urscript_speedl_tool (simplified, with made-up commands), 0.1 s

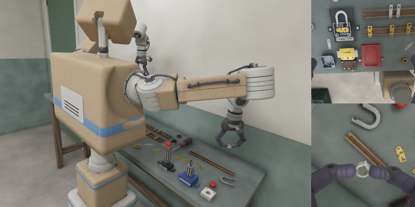R 358 427 730, 7 100 6, -100 7 3, 15, tips 0 -17 130, 0 15 129. L -80 242 1176, 0 100 0, 72 0 -70, 126, tips 0 75 146, 0 -74 147. Base. Camera 569, 2 32 95, 100 -7 0

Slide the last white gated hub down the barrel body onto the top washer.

right: speedl(in_tool([0.205, 0.134, -0.028, 0.14, -0.17, 1.02]), a=5)
right: rq_move(255)
right: set_thumb([0.000, 0.000, 0.000])
right: set_index([0.000, 0.000, 0.000])
left: speedl(in_tool([0.000, 0.000, 0.000, 0.00, 0.00, 0.00]), a=5)
left: rq_move(0)
left: set_thumb([0.000, 0.000, 0.000])
left: set_index([0.000, 0.000, 0.000])
set_base([0.000, 0.000, 0.00])
